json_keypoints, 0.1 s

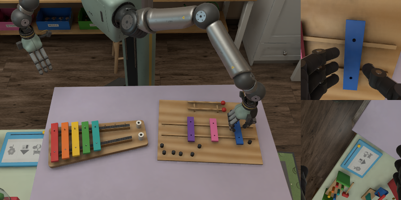R 484 40 204, 0 0 -100, 0 100 0, 126, tips 0 -75 145, 23 74 147, 0 74 147, -23 74 147. L -57 813 63, 3 -2 -100, -76 65 -4, 35, tips 0 26 145, 23 -25 147, 0 -26 146, -23 -25 147. Base. Camera 734 1154 1210, -39 -48 -79, -78 63 1
{"right": {"points": [483.9, 40.2, 324.1, 483.6, -33.1, 204.3, 483.6, 113.0, 204.0], "thumb": [0.0, -75.3, 145.1], "index": [23.0, 73.6, 146.7], "middle": [0.0, 73.6, 146.7], "ring": [-23.0, 73.6, 146.7]}, "left": {"points": [-60.7, 815.5, 182.6, -77.9, 830.6, 61.6, -36.5, 795.1, 63.6], "thumb": [0.0, 26.3, 145.0], "index": [23.0, -25.3, 146.6], "middle": [0.0, -26.0, 146.4], "ring": [-23.0, -25.0, 146.7]}, "base": [0.0, 0.0, 0.000]}

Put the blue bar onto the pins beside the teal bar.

{"right": {"points": [483.7, 40.2, 324.3, 483.4, -33.2, 204.5, 483.5, 112.9, 204.1]}, "left": {"points": [-61.3, 817.1, 162.4, -77.8, 832.2, 41.4, -36.6, 797.1, 43.6], "thumb": [0.0, 26.7, 145.2], "index": [23.0, -25.0, 146.7], "middle": [0.0, -25.3, 146.5], "ring": [-23.0, -24.8, 146.9]}}
